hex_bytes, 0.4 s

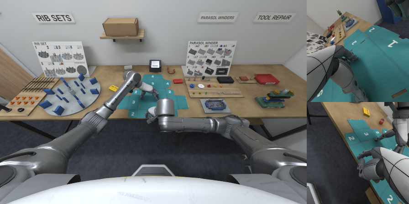R 0 593 303, 7 98 -20, -50 21 84, 0, tips 27 85 102, 32 120 131, 6 44 71, -10 41 63. L -34 612 519, 4 100 1, -100 4 -1, 104, tips 9 11 133, 25 -112 135, 7 -112 135, -11 -113 131. Base. Head 0 52. Camera 623, 0 78 62, 100 0 0

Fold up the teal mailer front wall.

85C7758A8800800800FFF8008008008008008008008008008008008008008008008008008000008008008008008008007F47FB801800800800800800800800800
